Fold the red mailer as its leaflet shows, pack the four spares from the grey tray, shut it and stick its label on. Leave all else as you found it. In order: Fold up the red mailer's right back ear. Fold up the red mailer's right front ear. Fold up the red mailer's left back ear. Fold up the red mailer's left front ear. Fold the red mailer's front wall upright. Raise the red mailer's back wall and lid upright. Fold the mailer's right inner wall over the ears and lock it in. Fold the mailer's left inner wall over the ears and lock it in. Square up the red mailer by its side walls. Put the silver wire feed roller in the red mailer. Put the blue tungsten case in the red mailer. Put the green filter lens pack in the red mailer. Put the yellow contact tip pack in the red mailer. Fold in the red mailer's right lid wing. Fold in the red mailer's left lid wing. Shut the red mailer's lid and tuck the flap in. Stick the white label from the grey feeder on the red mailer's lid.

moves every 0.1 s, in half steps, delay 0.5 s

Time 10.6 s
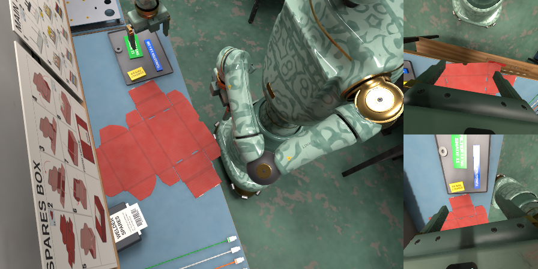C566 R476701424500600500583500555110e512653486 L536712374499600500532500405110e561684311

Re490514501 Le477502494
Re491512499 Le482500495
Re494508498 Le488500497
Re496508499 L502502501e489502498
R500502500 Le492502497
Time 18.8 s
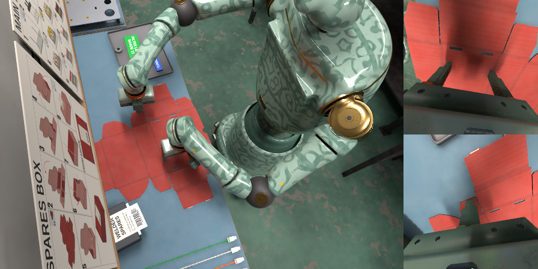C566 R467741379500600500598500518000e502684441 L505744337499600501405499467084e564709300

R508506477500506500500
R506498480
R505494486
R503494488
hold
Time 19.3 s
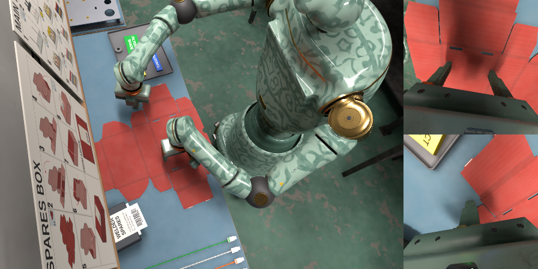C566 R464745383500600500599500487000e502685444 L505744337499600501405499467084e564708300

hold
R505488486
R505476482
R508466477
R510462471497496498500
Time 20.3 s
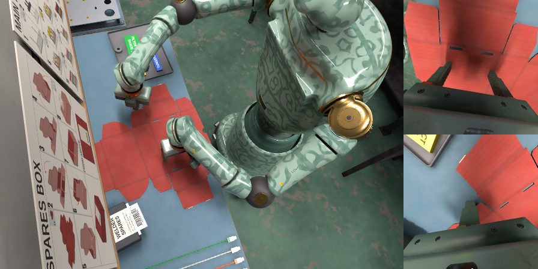C566 R465740380500600501599501484000e502682441 L505744337499600500406499467084e564708300

R521520451500462500500
R516534458500460500500
R513540466500464500500
R507534478500478500500
R502522489
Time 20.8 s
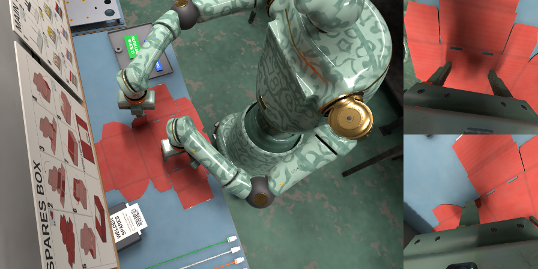C566 R470734368500600500600500509000e503680432 L505744337499600501406499467084e564708300

R501516496
R498516499
hold
hold
L503524499
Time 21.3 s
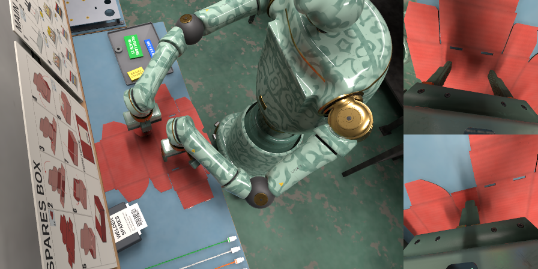C566 R474741359500600500592499539000e508684422 L505744337499600500406499467084e564708300

R497510501500500500500
hold
hold
R497496501
R503484502500502500500e491486510
R537484517500508500500e480492544
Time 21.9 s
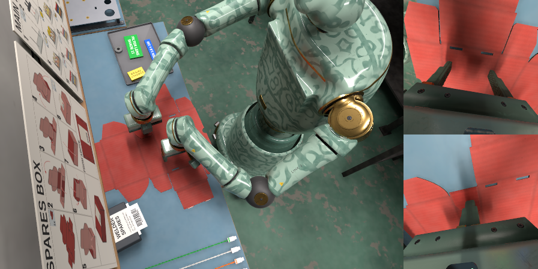C566 R475743358500600500592500540000e509685421 L505744337499600500406499467084e564708300

R572494536500516500500e473504576
R577502561501524498500
R564504577501530498500
R551504590502534497500
R542506596501534496500
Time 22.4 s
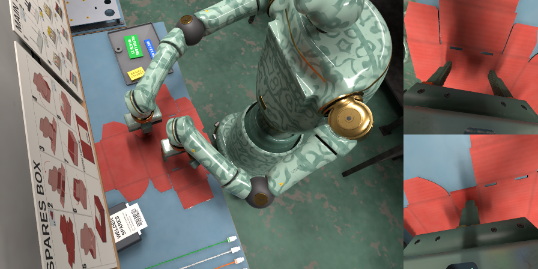C566 R475741359500600500592500540000e508684423 L505744337499600500406499467084e564708300

R536506594499534497500
R534506593501532498500
R530506581502528497500
R526508566502524497500
R516518540501518498500
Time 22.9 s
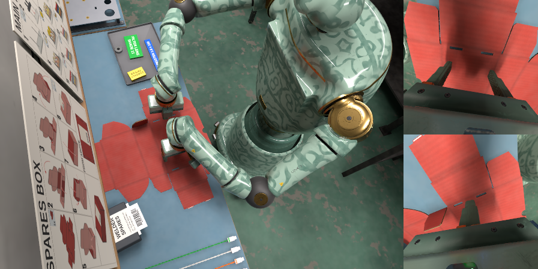C566 R493741375499600499598501518000e501684447 L505744337499600500406499467084e564708300

R508524513501512498500
R506518492501506498500
R508506481
R505498482
R502494489
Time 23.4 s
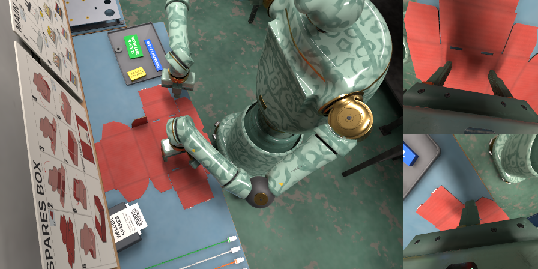C566 R502742398500600499600500491000e502683469 L505744337499600500406499467084e564708300

hold
hold
hold
R501488488
R503476485 L503526499
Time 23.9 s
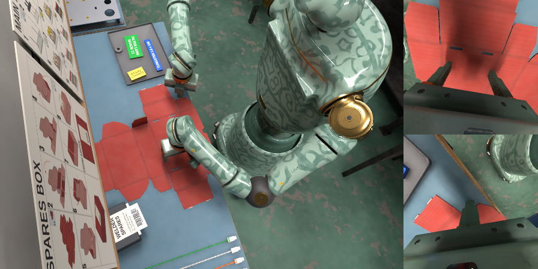C566 R504745398500600500599500485000e503684469 L505744337499600500406499467084e564708300

R505466479
R507462471498498499500
R511464462498486499500
R515472452497472501500
R521486444497466501500
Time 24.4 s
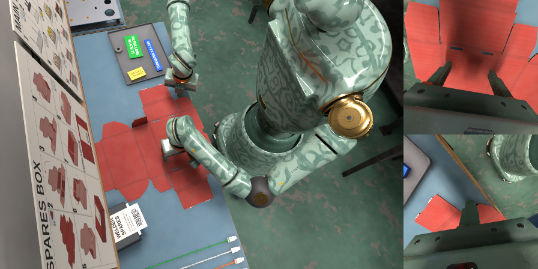C566 R504744398500600501599500485000e502683469 L505744337499600500406499467084e564708300

R522500442498464499500
R520510446498462499500
R519520450498462499500e505532453
R516532458498462499500e510542461
R512540467500464500500
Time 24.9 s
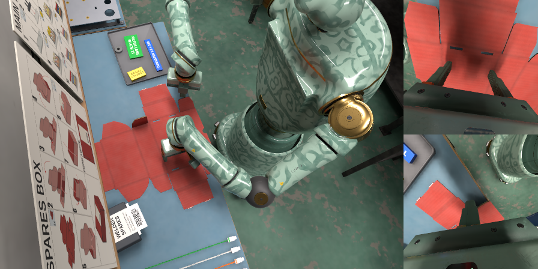C566 R507734391500600501600500496000e500677462 L505743337499600500406499467084e564708300

R507534478499476502500
R502524489
R501518496
R497514498
R498510499
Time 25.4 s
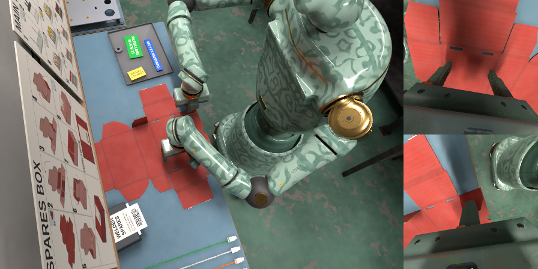C566 R513737378501600500595499530000e501683448 L505744337499600500406499467084e564708300

hold
hold
R498496499
R492484497
R470484487
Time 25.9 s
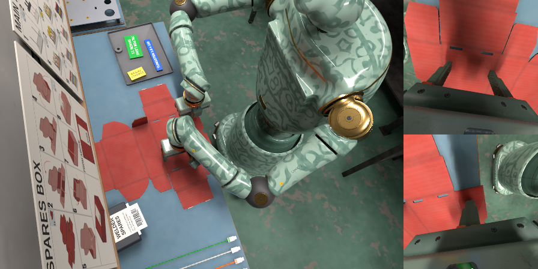C566 R514743375500600499592500540000e502687446 L505744337499600500406499467084e564708300

R445492478
R434500473
R435502471500500500540
R447500464500500500540
R463500458500500500540 L503522499
R476510467500500500540 L503502499
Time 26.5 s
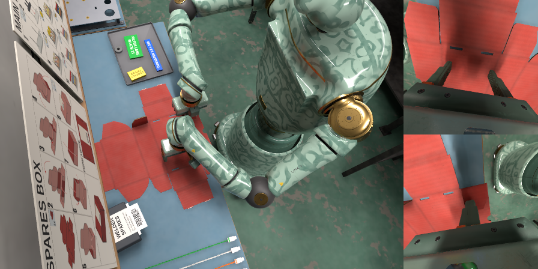C566 R510740373500600500592500540000e502685445 L505744337499600500406499467084e564708300

R488522482499500502532 L502480494501500498460
R496530492 L495478468500492500460e503486485
R501532498 L490488443500482500460e512492482
R503522499 L490500433501474498500e513496480
L489504434500468500500e513494480
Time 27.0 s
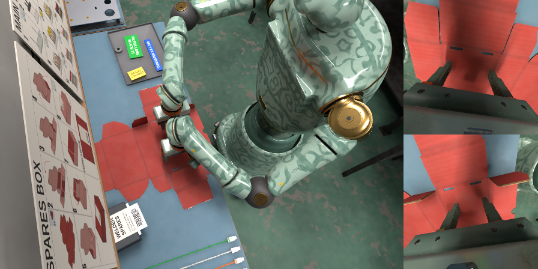C566 R496740364501600500592499540067e503685437 L505744337499600500405500467084e564708300

L488504436498466499500e511494481
L486502438498466499460
L486504438500468500460
L486502438499466502470
L489506442499468502500
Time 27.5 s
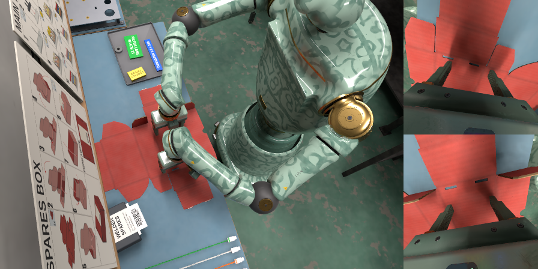C566 R495744363500600500592500540084e505688434 L503741326500600501411501454083e565706296

L490510447498470499500
L491518467498476499500
L492520487500482500500
L492516509
L489506519
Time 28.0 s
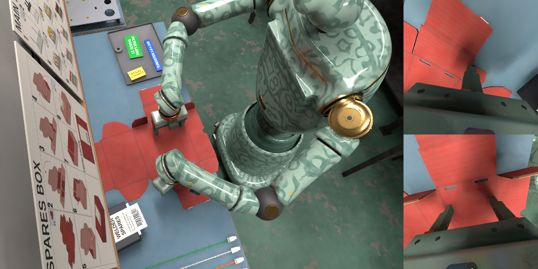C566 R495744363500600500592500540084e505688434 L500741309500600501430500428000e567703291

L489502519500500500500
L492498516
hold
L495498514
hold
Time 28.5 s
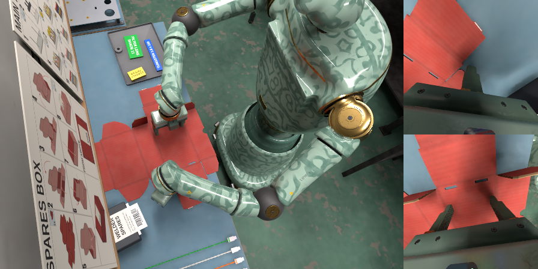C566 R495744363500600500592500540084e505688434 L498744304500600500443500418000e567703291

hold
R504524498 L493488514
R504526498 L490476515504504501500
L487468520
L485464526503504502500
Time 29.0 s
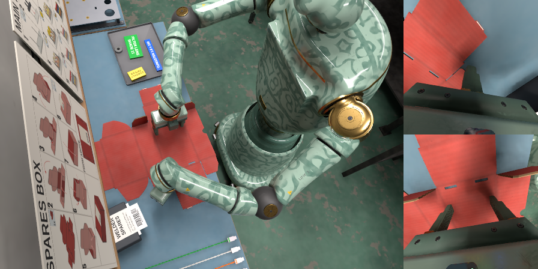C566 R495744363500600500592500540084e505688434 L497744304501600499444499417000e566703292

L482464538503516502500
L479472546504530501500e474492524
L476488556504536501500e473502537
L475502558503536499500e473508540
L476512554502538501500e475510541
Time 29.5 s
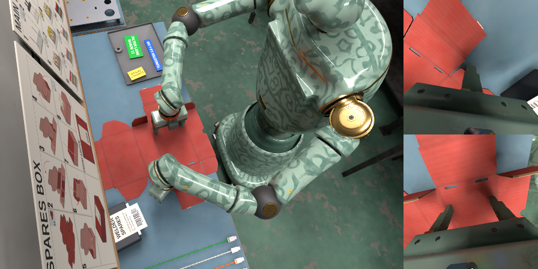C566 R495744363500600500592500539084e505688434 L496738306501600499442499418000e565700291

L478522548502538501500e481516543
L482532541502538501500
L488540533500536500500
L491534520500524500500
L494524508
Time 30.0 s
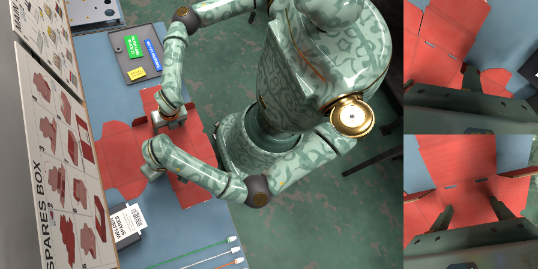C566 R495744363500600500592500539084e505688434 L491733319500600500422500437000e558698298

L497516501
L498514499
L498514499
hold
hold
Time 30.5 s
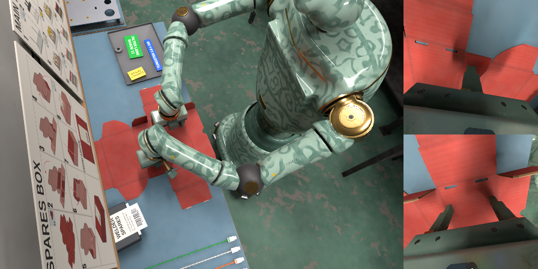C566 R495744363500600500592500539084e505687434 L487741327500600500408500462000e555702308

L498500499
L504486501500498500500
L538484516500492500500
L575492524500484500500
L595502513500476500500
L599504492501470498500
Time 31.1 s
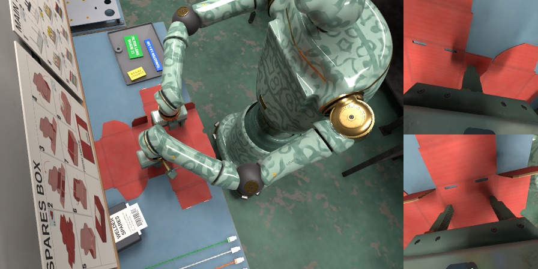C566 R495744363500600500592500539084e505688434 L487742327500600500408500462000e555703308

L600506473502466497500
L599506463502466497500e575498428
L597506459502466497500e579496437
L592506460499468497500e580490443
L580506467499472497500e570488453
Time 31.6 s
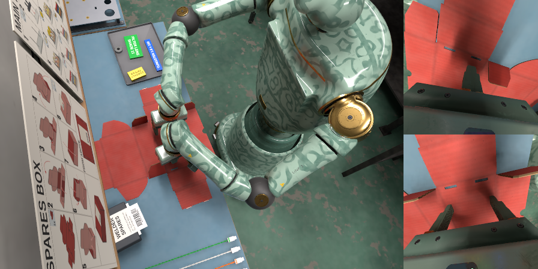C566 R495744363500600500592500539084e505687434 L503740331498600500414498450000e562705298

L567510473502476497500
L540518484502482497500
L515524496499488497500
L499518509498492499500
L493506517
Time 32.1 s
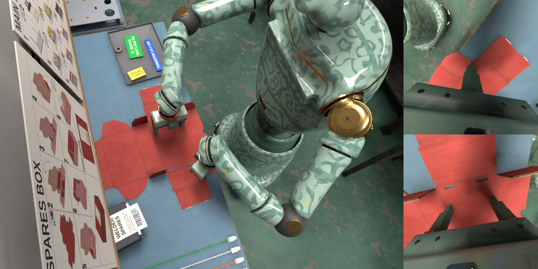C566 R495744363500600500592500539084e505687434 L529741322499600500432499426000e583704280

L493498514
L492494512
L493492510
hold
hold
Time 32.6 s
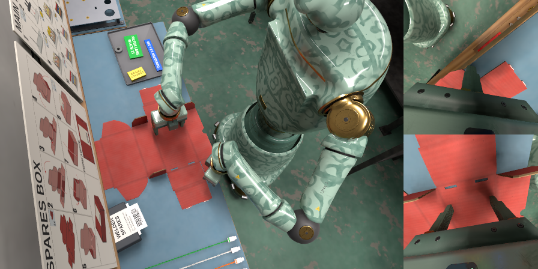C566 R495744363500600500592500539084e505687434 L536744320500600499443499418000e591705276

hold
L492490509
L491478513504502501500
L488466518
L485462526503502502500
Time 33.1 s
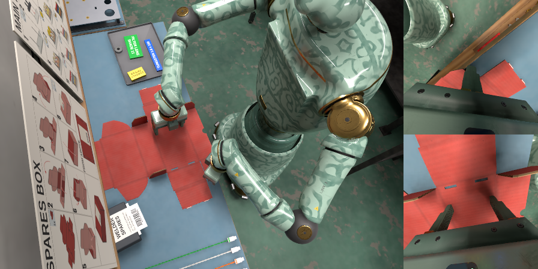C566 R495744363500600500592500539084e505687434 L536743321501600498443499418000e590703276

L481464535503514502500
L477472545503528502500e457498521
L474488553504536501500e454512532
L473500554503536502500e455518538
L474510553502536501500e460522541
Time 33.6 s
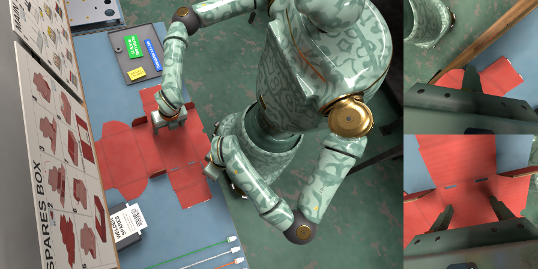C566 R495744363500600500592500539084e505688434 L536738323501600499442500419000e587700275

L478520550502538501500
L483532539502538501500e481526535
L487540530502536501500e491528528
L490534518500522500500e500526522
L494522508500508500500
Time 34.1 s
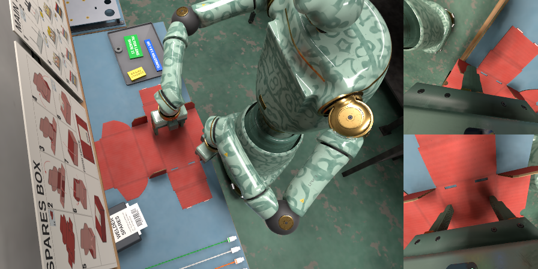C566 R495744363500600500592500539084e505688434 L530733335500600500422500437000e575699281

L496516502
L498516499
L498510499
hold
hold
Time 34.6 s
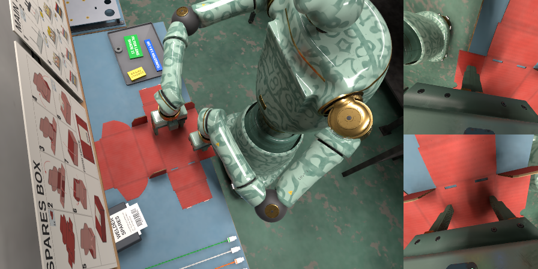C566 R495744363500600500592500539084e505688434 L527741344500600500408500461000e571706290

L498498496
R506522499 L499486494500500500540
R506500499 L501484491500500500540
R505476496498500499460 L505490489500500500540
R512472482487500494460 L507496483500500500540
R522484467476500489460 L512500479500500500540
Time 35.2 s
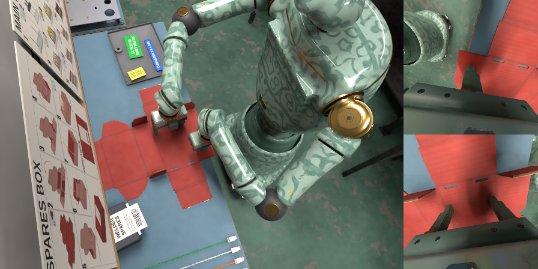C566 R495744363500600500592500539084e505687434 L526742344500600500408500462000e571708291

R526498457470500487460 L514504476
R525498456470500487467 L512504475
R525496456470500487500 L507502483
R523496458470502487500e514542507 L503502495
R523498458470502487500
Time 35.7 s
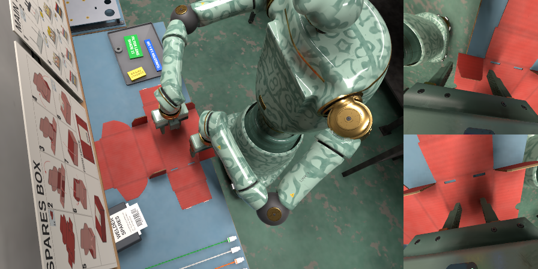C566 R497741360503600494592500539044e504686434 L527740341500600500408500462092e572705288

R525500459472500488500
R521506466477500492500
R516516477484502494500
R508528488
R503534495
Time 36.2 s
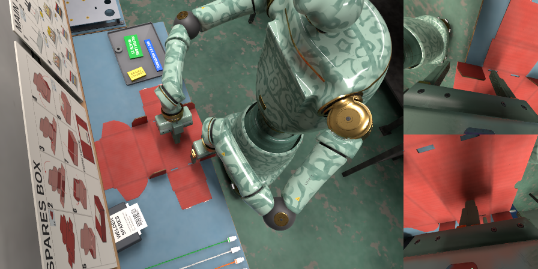C566 R503740348514593467592499539000e507695437 L529740337500600500408500462092e576705285

R503524499
R502524501
hold
hold
hold
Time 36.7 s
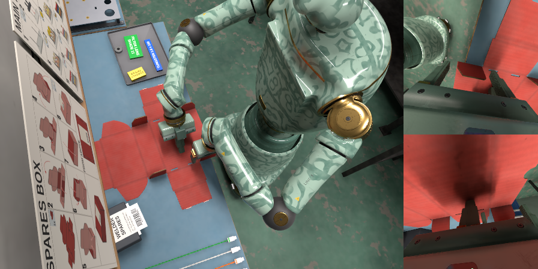C566 R507743342519586454592500538000e511703437 L529740337500600500407500462092e576705285

hold
L497500498
L496502495
hold
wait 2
R502528501 L492502490500500500496e503506502
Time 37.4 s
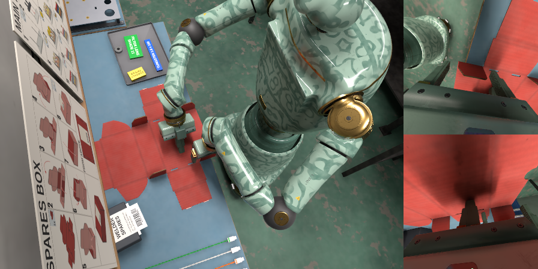C566 R507743342519586453592501538000e511704438 L530740337500600500407500462092e576705285

R503530499 L485502480e503506502
L481500482e499502502
L482496488e493498503
L484488492
L482480490
L479478488
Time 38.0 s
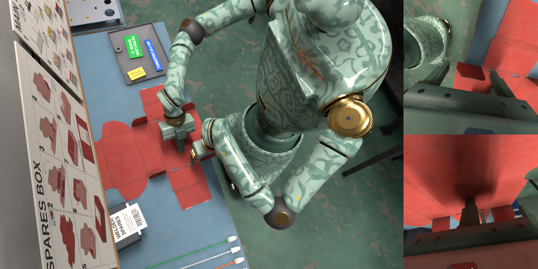C566 R507743342519586452592501538000e511704438 L529741336500600500407500462089e577706285

L477480487
R503530499504498498500 L476482486
L472482484
R504532501 L468484483498500503500
L466486482
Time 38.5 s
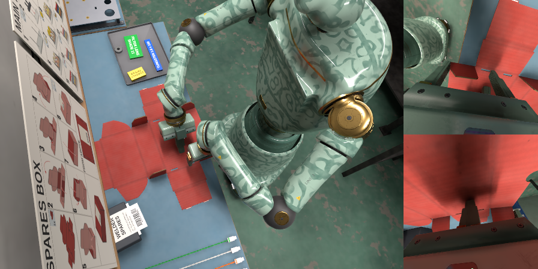C566 R507743342519586452592501538000e511704438 L526738334501600501407501462090e575704285

L465492481498500503503
L462496482497500505504
L462500482497500505500
L463504483497498505497
L468510483
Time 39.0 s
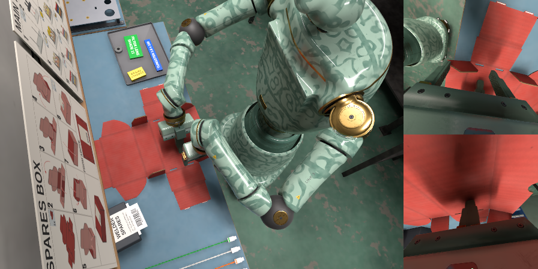C566 R506743342519586452592501538000e511704437 L521732332502600502407502462090e571699285

L471514485497500505489
L477518487
L483520489497500505485
L488520492
L494516494499500504494
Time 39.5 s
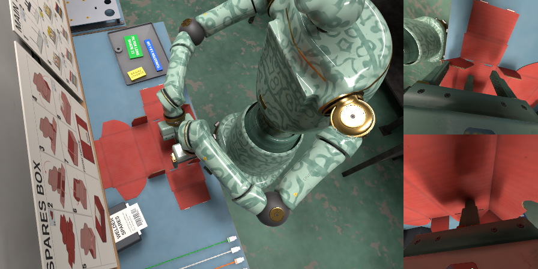C566 R506743342519586452592501538000e511704438 L514729329502600501407503462093e567696286

hold
hold
L496514495
hold
hold
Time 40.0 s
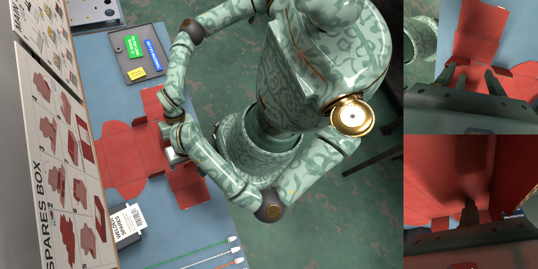C566 R506743342519585452592501538000e511704438 L509729327501600501407502462067e565696288

L498516496
R504524501 L499516497
R504494501
R502456501504500498540
R495420497503502495540 L501516496
R493412496504502493540
R518446505506502492540
R545488516504502491500
R536532515
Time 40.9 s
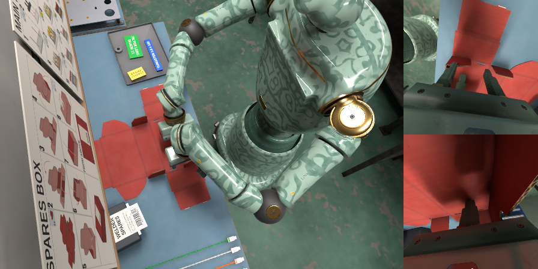C566 R507743342519586453592500539000e511704437 L509729327501600502407502462062e566697288

R509564504
R489574495
R483588493 L492514494496500502509
R484598494 L463498487
R504462491496502499500 L498504496502500501500
